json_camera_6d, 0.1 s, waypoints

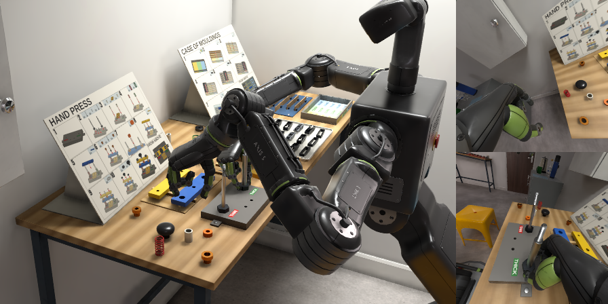R 42 87 1648, 28 95 14, -70 30 -65, 12, tips 15 28 124, 15 64 126, 7 45 63, -10 42 56, -22 41 51. L -78 80 1209, -2 90 44, 99 6 -8, 26, tips 15 -18 124, 15 -75 125, 6 -43 74, -10 -40 66, -22 -39 60. Base. Camera 828, 2 -90 -43
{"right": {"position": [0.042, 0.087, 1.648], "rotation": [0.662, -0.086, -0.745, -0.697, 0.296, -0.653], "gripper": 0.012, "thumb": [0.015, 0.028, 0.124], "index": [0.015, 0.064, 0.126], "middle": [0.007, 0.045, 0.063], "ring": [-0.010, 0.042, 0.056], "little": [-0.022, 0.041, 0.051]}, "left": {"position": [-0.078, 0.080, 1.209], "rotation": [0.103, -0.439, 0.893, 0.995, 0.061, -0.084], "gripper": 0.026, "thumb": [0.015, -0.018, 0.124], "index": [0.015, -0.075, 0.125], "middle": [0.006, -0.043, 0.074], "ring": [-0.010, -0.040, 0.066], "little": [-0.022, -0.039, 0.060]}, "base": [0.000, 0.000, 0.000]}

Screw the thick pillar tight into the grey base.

{"right": {"position": [0.043, 0.087, 1.648], "rotation": [0.493, -0.028, -0.869, -0.847, 0.212, -0.487], "gripper": 0.000, "thumb": [0.017, 0.050, 0.116], "index": [0.019, 0.040, 0.117], "middle": [0.007, 0.045, 0.063], "ring": [-0.010, 0.043, 0.056], "little": [-0.021, 0.041, 0.052]}, "left": {"position": [-0.077, 0.080, 1.209], "rotation": [0.103, -0.435, 0.894, 0.994, 0.066, -0.082], "gripper": 0.026, "thumb": [0.015, -0.018, 0.125], "index": [0.015, -0.076, 0.125], "middle": [0.006, -0.043, 0.075], "ring": [-0.010, -0.040, 0.066], "little": [-0.022, -0.039, 0.060]}, "base": [0.000, 0.000, 0.000]}
